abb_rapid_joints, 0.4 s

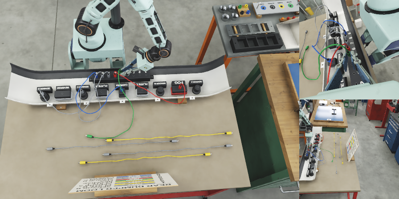R joints -74 29 -13 121 -15 71 162, 214 167 102, 1 -71 -71, -100 0 -1, 14. Torso joints 387. Base. Camera 964 183 1397, -41 7 -91, 8 100 5
MoveAbsJ [-74.2,29.5,-12.5,121.4,-15.0,70.7,161.5], vmax, fine, tool0;
g_MoveTo 13.5;
Set_torso [386.6];
Set_base [0.0,0.0,0.0];

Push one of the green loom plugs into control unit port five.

MoveAbsJ [-74.2,30.0,-12.5,121.4,-15.0,70.2,161.6], vmax, fine, tool0;
g_MoveTo 0.0;
